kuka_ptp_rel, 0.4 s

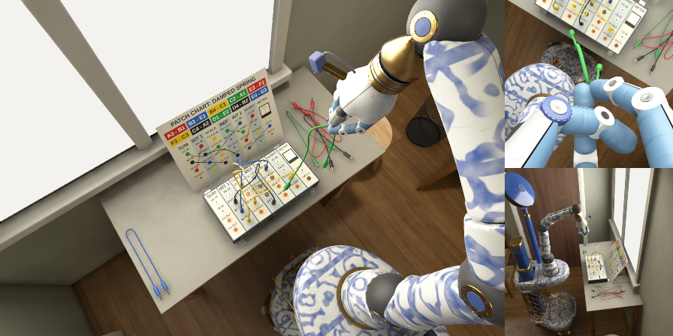R joints -12 -2 -26 70 11 104 80, 403 -37 509, 17 17 -97, 1 -99 -17, 11, tips 0 28 102, 2 7 144, -4 -3 144. Torso joints 459. Base. Camera 264 248 995, 30 -22 -93, -58 -82 1

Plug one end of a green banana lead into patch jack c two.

PTP_REL {A1 -0.05, A2 -0.02, A3 0.06, A4 0.02, A5 -0.05, A6 -0.02, A7 0.09}
GRIP(8.7)
SET_base({forward 0.0, left 95.2, turn_left 0.08})
